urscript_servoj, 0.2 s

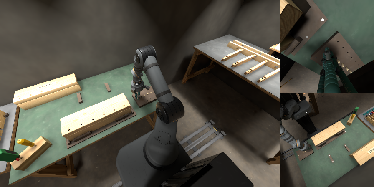R joints 46 -42 56 102 -6 26 -100, 546 -137 50, 0 0 -100, 100 -2 0, 8. Torso joints 859. Base. Camera 7 132 867, 55 -30 -78, -48 -88 0
servoj([0.8016, -0.7371, 0.9767, 1.7764, -0.1106, 0.4551, -1.7397])
rq_move(238)
set_torso([0.859])
set_base([0.000, 0.000, 0.0000])

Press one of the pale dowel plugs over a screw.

servoj([0.7984, -0.7405, 0.8909, 1.8114, -0.1266, 0.5130, -1.7476])
rq_move(255)
set_base([0.000, 0.000, -0.0001])
